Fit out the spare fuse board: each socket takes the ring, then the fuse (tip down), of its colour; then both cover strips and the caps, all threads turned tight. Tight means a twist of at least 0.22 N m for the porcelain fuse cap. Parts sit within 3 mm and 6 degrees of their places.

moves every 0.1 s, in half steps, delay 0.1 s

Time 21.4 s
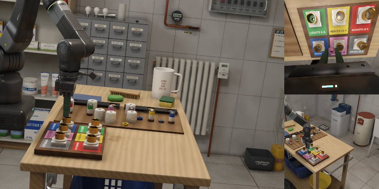C514 R444627659500600501504501400022e406501709

R498518482
R498510496
hold
hold
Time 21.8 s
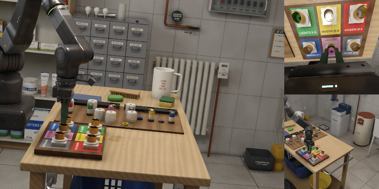C514 R443631652500600500505500400022e408504704

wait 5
R500498504
hold
hold
hold
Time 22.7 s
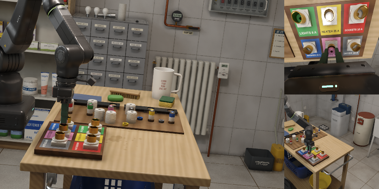C514 R443631653500600500504500400022e408504705

R498502502
R496504502
R498506502
R498506504
R500506504
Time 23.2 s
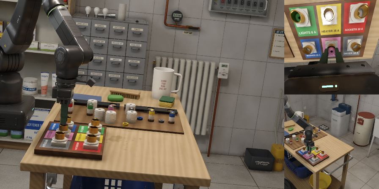C514 R443632653500600500504500400022e409504704

R498504502
hold
hold
R500498502
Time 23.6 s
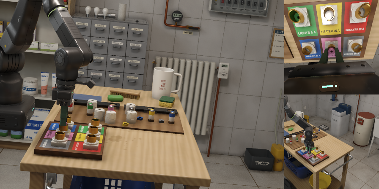C514 R443633653500600500504500400022e409505703

hold
R500498502500500500518
hold
hold
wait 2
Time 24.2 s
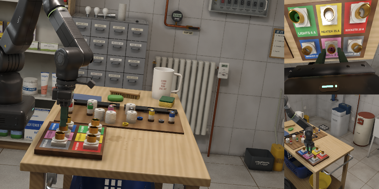C514 R443633653500600500504500400040e409505703

hold
hold
hold
R501488510
R506478523
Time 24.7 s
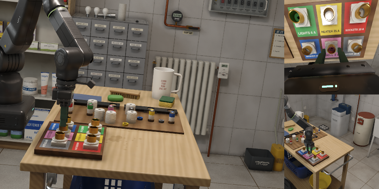C514 R443633653500600500504500400040e409505703

R517474548
R530478574
R538484593
R539492601
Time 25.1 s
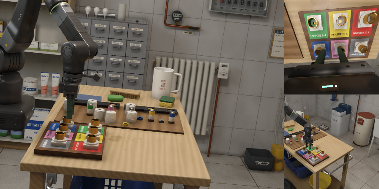C514 R448628665500600500504500400040e408501711

R539498603
R539498601
R541498601
R541500603
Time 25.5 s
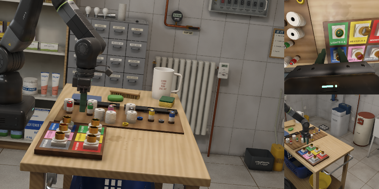C514 R457628686500600500504500400040e408499722

R541500603
R539498601
R541498601
R541500601
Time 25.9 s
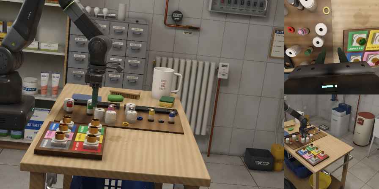C514 R466628708500600500504500400040e411499732

R541500601
R539500601
R540500599
R540504597
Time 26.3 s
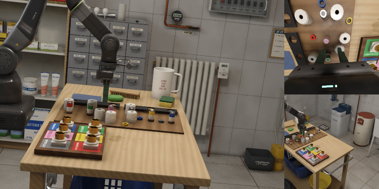C514 R475628729500600500504500400040e414500741

R535508584
R527512567
R516514542
R508514521
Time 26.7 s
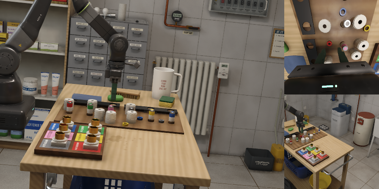C514 R482630746500600500504500400040e419503750

R501508508
hold
hold
R498500498
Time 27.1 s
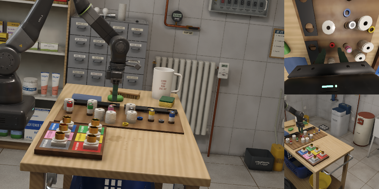C514 R482632748500600500504500400040e421504751

hold
hold
R498498500
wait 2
R496498498
hold
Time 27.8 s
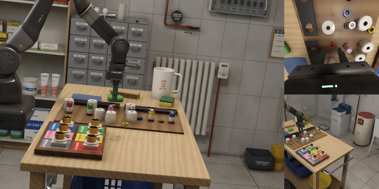C514 R483632748500600500504500400040e421504751

R498498498
hold
hold
R496510500
R496524500
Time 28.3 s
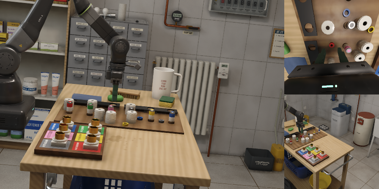C514 R483632747500600500504500400040e421504751

R498540498
R498550498
R498546498
R498532500
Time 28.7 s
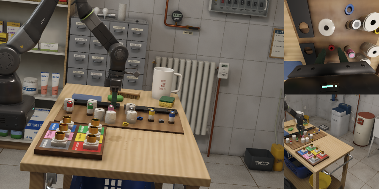C514 R482641747500600500504500400040e426508752

R496520500
R496514500
R498508500
hold
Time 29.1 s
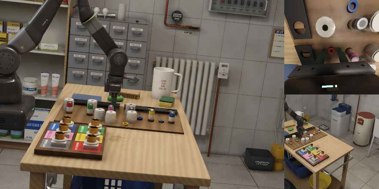C514 R482646747500600500504500400040e430510753

hold
R498498500500500500477
hold
hold
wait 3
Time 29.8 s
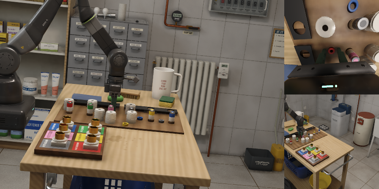C514 R482646747500600500504500400026e430511753

hold
hold
R498484498
R499466494
R498440482
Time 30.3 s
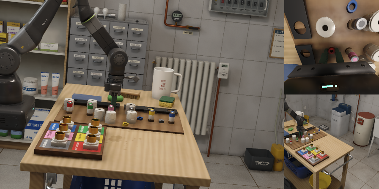C514 R482644747500600500504500400023e429510753

R494424463
R491424437
R489438414
R489456400
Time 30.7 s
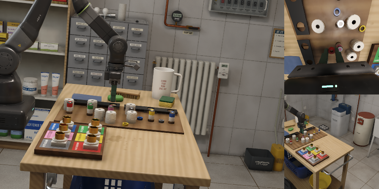C514 R481629737500600500504500400023e420503747

R487472396
R487484392
R488490390
R488496390
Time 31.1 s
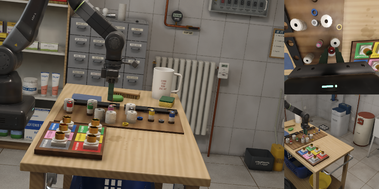C514 R479624714500600501504501400023e415501737

R486498390
R486500390
R486498390
R487498392
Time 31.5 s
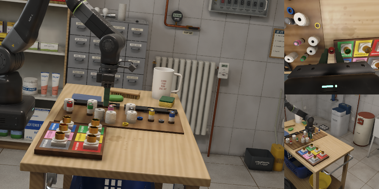C514 R476623690500600501504501400023e417502726

R487498392
R487500392
R485500392
R485500392
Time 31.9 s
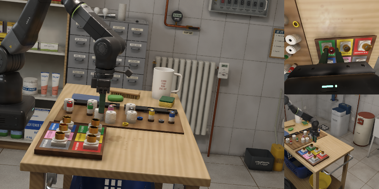C514 R474623667500600501505501400023e419506715

R487502392
R487506394
R487510398
R488518410
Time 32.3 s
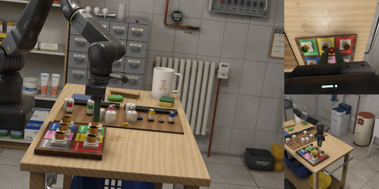C514 R471625643500600501505501400023e421512702

R489524430
R494524461
R497520488
R498510500
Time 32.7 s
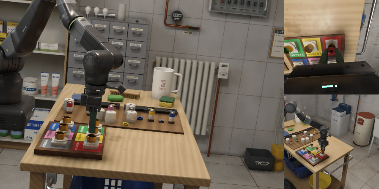C514 R470630631500600500504500400023e423518692

R498502502
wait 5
R500498504
hold
hold
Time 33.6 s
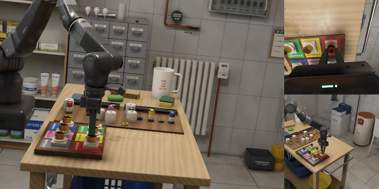C514 R470631631500600500504500400023e424519691

hold
R498500502
R498502502
R498506502
R498506502
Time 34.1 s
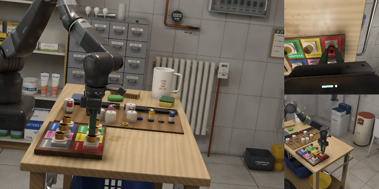C514 R470631631500600500504500400023e424519691

R498506502
R498504502
hold
hold
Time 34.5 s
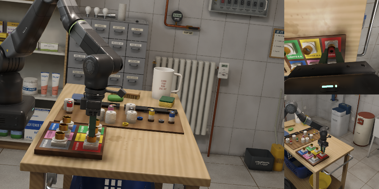C514 R470633631500600500504500400023e425520691

hold
R498498502500500500517
hold
hold
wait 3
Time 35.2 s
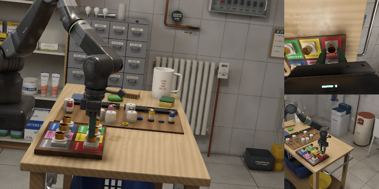C514 R470633631500600500504500400040e425520691

hold
hold
R501486510498498500500
R506476523
R517472552500494500500
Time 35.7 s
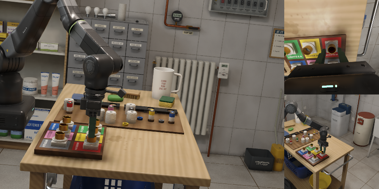C514 R470632631500600500505500400040e424519692

R525478581500490500500
R534484598500488500500
R535492604500488500500
R535498606500488500500
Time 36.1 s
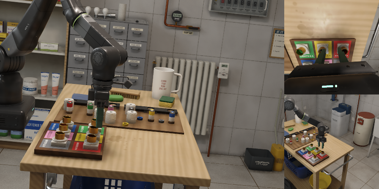C514 R475628646500600499511499401040e424514701

R535498608500488498500
R535498608502490498500
R535498606502490500500
R535498606500490500500
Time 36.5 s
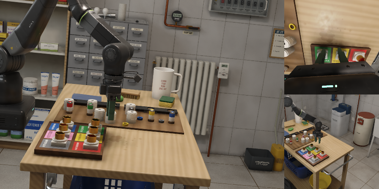C514 R483628669500600499519499402040e426511713

R535498606500490500500
R533500606502488500500
R533504602502488500500
R531508590500490498500
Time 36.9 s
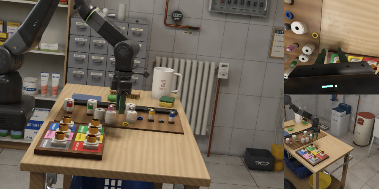C514 R491628692500600500527500404040e428510724

R524512573500492498500
R515514548500494500500
R507514525
R501508510
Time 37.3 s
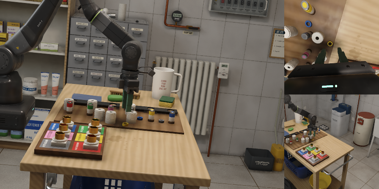C514 R497630707500600499533499406040e431511732

hold
hold
hold
hold
hold
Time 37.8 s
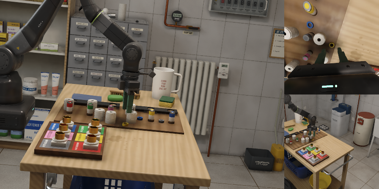C514 R497632708500600499533500406040e432511733

R498500498
hold
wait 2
R498510500
R496524500
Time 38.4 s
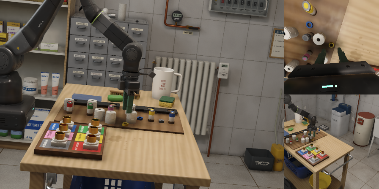C514 R497632708500600499533500406040e432511732

R496540500
R496550500
R496546500
R498532500
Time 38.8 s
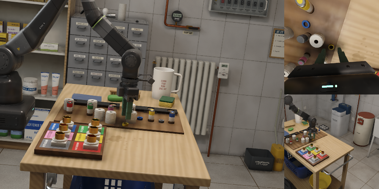C514 R497640708500600499533500406040e436515732

R498520500
R498514500
hold
hold
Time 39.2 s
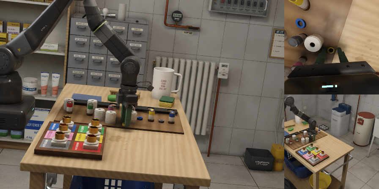C514 R497645708500600499533500406040e439518731

R498498502500498500477
hold
hold
hold
